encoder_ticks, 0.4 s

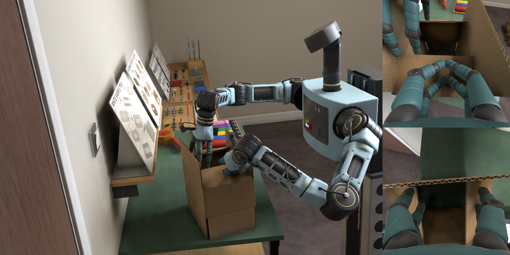R joints 94 10 -76 70 77 -98 148, 566 -13 1056, 24 -1 -97, 1 -100 1, 112, tips 18 -66 131, 19 67 131, -19 67 130, -19 -53 135. L joints 48 42 -30 106 97 -84 53, 478 90 1049, 6 -76 -65, -100 -8 0, 0, tips 19 4 131, 19 -8 131, -19 -4 130, -19 8 130. Torso joints 677. Base. Camera 823 1418 1756, -15 -92 -37, -97 21 -11
3122,2159,1179,2847,2921,932,3727,112,18,-66,131,19,67,131,-19,67,130,-19,-53,135,2593,2521,1703,3254,3150,1093,2650,0,19,4,131,19,-8,131,-19,-4,130,-19,8,130,677,0,0,2048

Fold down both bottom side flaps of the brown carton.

3088,2153,1167,2858,2901,962,3745,112,18,-66,131,19,67,131,-19,66,131,-19,-68,130,2595,2509,1689,3254,3135,1097,2653,0,19,1,130,19,-4,129,-19,0,128,-19,4,129,676,0,0,2048
